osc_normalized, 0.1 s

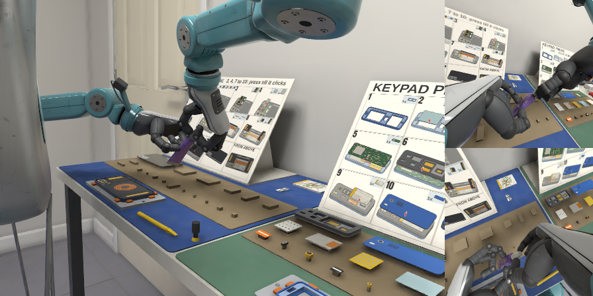R 430 8 128, -9 74 -67, 48 -56 -68, 8, tips 17 29 107, 18 60 108, 7 43 74. L 430 33 100, 1 -84 -54, -100 -1 0, 7, tips 18 -31 106, 19 -61 109, 6 -45 63. Base. Camera 33 -585 252, 62 77 -19, 78 -62 4

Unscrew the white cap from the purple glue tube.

[0.000, 0.000, 0.000, 0.000, 0.000, 0.000, 0.86, 0.000, 0.000, 0.000, 0.000, -0.013, 0.001, 0.000, 0.000, 0.000, 0.000, 0.000, 0.000, 0.000, 0.000, 0.000, 1.00, 0.000, 0.000, 0.000, 0.000, 0.000, 0.000, 0.000, 0.000, 0.000, 0.000, 0.000, 0.000]
